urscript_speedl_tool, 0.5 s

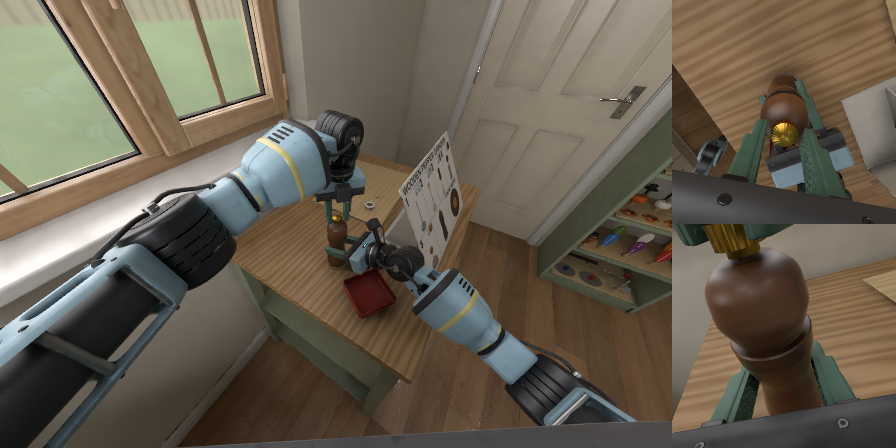R -2 486 424, -76 33 56, 59 0 81, 46. L 4 376 420, -1 100 -1, 96 1 28, 33. Base. Camera 567, 0 69 72, 100 0 0

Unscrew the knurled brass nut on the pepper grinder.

speedl(in_tool([0.000, 0.000, 0.000, 0.00, 0.00, 0.00]), a=5) # right
rq_move(171) # right
speedl(in_tool([0.000, -0.001, 0.002, 0.00, 0.01, 2.08]), a=5) # left
rq_move(180) # left
set_base([0.000, 0.000, 0.000])
